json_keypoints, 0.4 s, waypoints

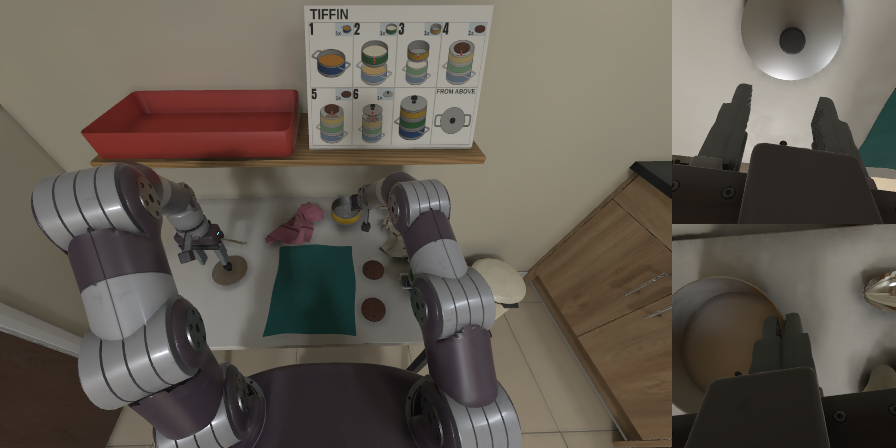R 691 -89 59, 61 8 -79, 15 -99 1, 5. L 419 343 115, -1 -1 -100, 0 -100 1, 50. Base. Head 0 48. Camera 22 1 705, 67 0 -74, 0 -100 0
{"right": {"points": [618.0, -99.0, 153.3, 689.4, -76.6, 58.7, 693.1, -101.3, 58.9]}, "left": {"points": [420.5, 344.2, 234.7, 419.2, 308.5, 114.9, 419.1, 378.5, 114.5]}, "base": [0.0, 0.0, 0.000], "head": [-0.001, 0.838]}

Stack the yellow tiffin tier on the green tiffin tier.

{"right": {"points": [476.6, -116.7, 188.1, 549.5, -102.1, 93.3, 550.8, -122.1, 93.4]}, "left": {"points": [420.0, 344.1, 234.8, 418.8, 308.5, 115.0, 418.8, 378.6, 114.7]}, "base": [-0.1, 0.1, 0.000]}
